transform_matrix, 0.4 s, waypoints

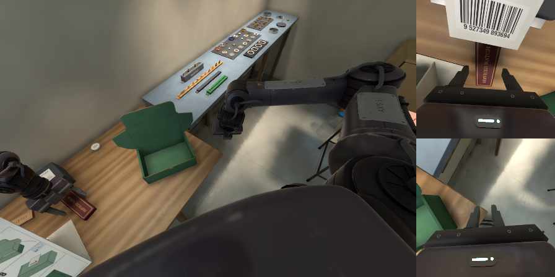R 467 -264 127, 32 -13 -94, -38 -93 0, 26. L 466 399 41, -18 -14 -97, 59 -80 0, 77. Base. Camera 122 -29 694, 52 -23 -82, -41 -91 0
right matrix: 0.871 -0.375 0.318 0.467 -0.353 -0.927 -0.126 -0.264 0.342 -0.002 -0.940 0.127; gripper: 0.026
left matrix: 0.783 0.594 -0.185 0.466 0.578 -0.804 -0.136 0.399 -0.230 0.000 -0.973 0.041; gripper: 0.077
base: 0.000 0.000 0.000

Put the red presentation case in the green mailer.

right matrix: 0.871 -0.375 0.319 0.467 -0.354 -0.927 -0.125 -0.264 0.342 -0.003 -0.940 0.127
left matrix: 0.784 0.594 -0.182 0.466 0.580 -0.804 -0.129 0.399 -0.223 -0.004 -0.975 0.019; gripper: 0.065
